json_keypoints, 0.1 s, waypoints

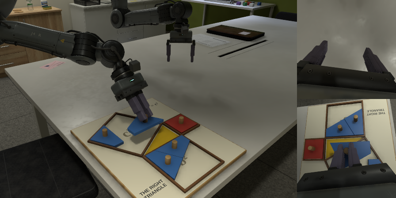R 491 -393 102, 63 -21 -75, -31 -95 0, 15. L 451 75 121, 8 -15 -99, -96 -27 -4, 94. Base. Camera 753 -960 497, -36 80 -48, 91 41 1
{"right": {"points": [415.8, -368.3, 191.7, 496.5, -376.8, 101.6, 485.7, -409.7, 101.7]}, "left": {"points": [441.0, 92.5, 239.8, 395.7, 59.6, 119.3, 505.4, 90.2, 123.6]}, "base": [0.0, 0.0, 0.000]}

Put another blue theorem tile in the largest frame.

{"right": {"points": [324.4, -325.1, 187.5, 402.8, -341.0, 97.5, 396.5, -359.9, 97.6]}, "left": {"points": [441.6, 92.1, 240.4, 396.3, 59.3, 119.9, 506.0, 89.8, 124.3]}, "base": [0.0, -0.1, 0.000]}
